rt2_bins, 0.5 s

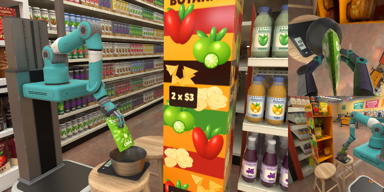R 484 -18 671, 59 -2 -81, 81 -3 59, 34, tips 0 -34 122, 10 15 123, -10 15 122. Camera 1068 -825 1020, -47 86 -20, 88 48 -1

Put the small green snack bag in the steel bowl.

0 143 127 107 128 161 128 208 128 128 128 128 128 128 128 128 128
